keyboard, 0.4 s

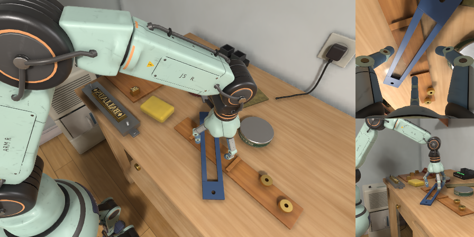R 120 531 340, 1 100 8, 100 -1 -3, 96, tips 0 -56 147, 49 28 147, -49 28 147. Base. Camera 1577, 0 78 63, 100 0 0

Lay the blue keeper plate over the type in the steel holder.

> f21 w1
